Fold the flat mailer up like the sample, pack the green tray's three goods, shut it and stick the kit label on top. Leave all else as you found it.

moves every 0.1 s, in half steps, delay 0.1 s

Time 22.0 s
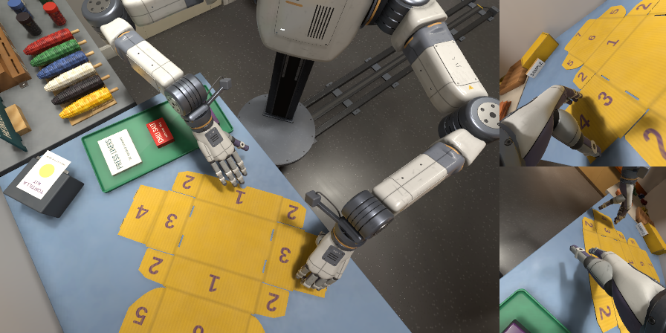C569 R490673326494600507567509427046t576575593i524630611m504642614r483638604l461622587e418626398 L550673257505600507551491586096t515512623i521394624m504394625r487393622l472395602e628617321

Rt441427521i498482509m500471508r504474513l509487512
Rr502483507l505493506
Rt480482497i500496502r501489504l502497502
Rt492494498m500499500l501496503
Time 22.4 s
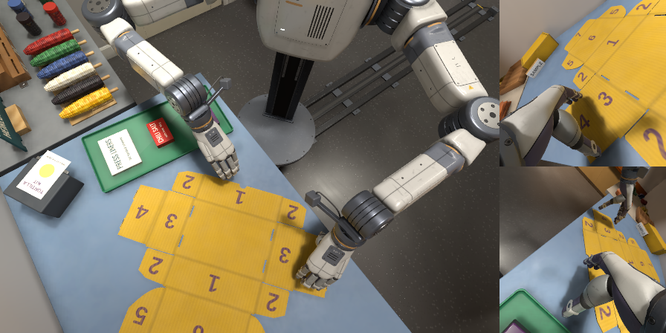C569 R489673326494600507567509427096t518490624i521606624m504607626r488608621l471608600e418626398 L550673257505600507551491586096t515512623i521394624m504394625r487393622l472395602e628617321

hold
R497500500499500499500t498510501i500491501m500490500r500490500l501491505 L500500503t500485501i500509501m500510500r500510500l501507504
R489498494497502497500t500511501i500488501m500488500r500488500l501491505 L500500506499504501500t500482501i500512501m500512500r500512500l501509505
R477498486494506497500t500513501i500486501m500488500r500489500l501492504 L499498511496508504500t500484501i500514501m499512500r500512500l501509505
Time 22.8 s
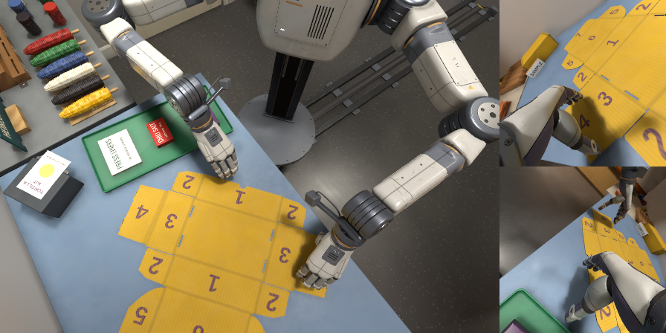C569 R489673325495600506567508426087t515496625i521598625m504599626r488599622l472599605e418626399 L550673257504600507552492585084t515501624i521402625m505401625r487401622l472400605e629617322

R462496476492510494500t500511500i500488500m500489500r500489500l501493503 L500496521494514508500t500486500i500512500m499512500r500512500l500510504
R448496469490512492500t500512500i500488500m500488500r500488500l501491503 L500494530491520511500t500486500i500512500m500512500r500512500l500511503
R438494465488514492500t500512500i500489500m500488500r500489500l500490502 L501494537490524512500t500487500i500511500m500512500r500512500l500512502
R438494462486514491500t500511500i500489500m500488500r500489500l500486501 L498494540488526511500t500495500i500512500m500512500r500512500l500509500
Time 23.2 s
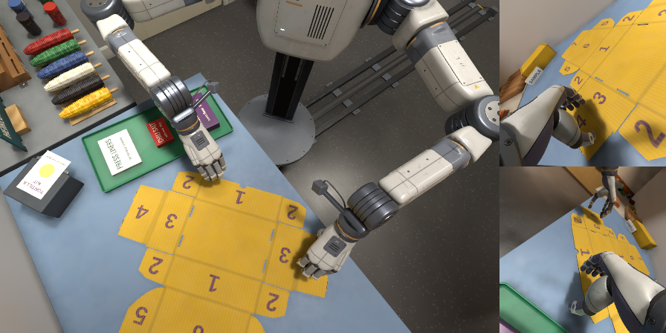C569 R480672319499600500561500421059t515510625i521583625m504585626r488585622l473588609e416626404 L549672262499600501562500578053t515484624i521417625m504416625r487415622l473416611e636619324

R437494460485514489500t500510500i500495500m500490500r500490500l500488500 L499494541487528512500t500498500i500505500m500506500r500506500
R434496460486514491500t500502500i500495500m500495500r500495500l500495500 L501494540488528514500t500499500i500505500m500505500r500505500l499500499
R434494460486514491500t500502500i500497500m500497500r500496500l500497500 L501494540488528514500t500501500i500501500m500501500r500503500l500502499
R437494463486514491500i500498500l500499500 L500496538490526512500t500491499i500507499m500503499
